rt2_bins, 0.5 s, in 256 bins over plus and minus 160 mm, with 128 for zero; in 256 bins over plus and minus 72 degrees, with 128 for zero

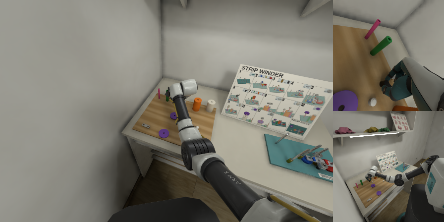R 692 -197 35, 1 -13 -99, 100 6 0, 5, tips 15 31 124, 16 59 125, 6 44 70, -10 40 62, -21 39 55. Base. Head -8 43. Camera 102 -14 598, 68 -10 -72, -14 -99 1

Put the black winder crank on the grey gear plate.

0 126 122 174 128 128 128 255 128 128 128 128 128 128 128 128 125 128 128 126 127 128 127 128 128 128 128 128
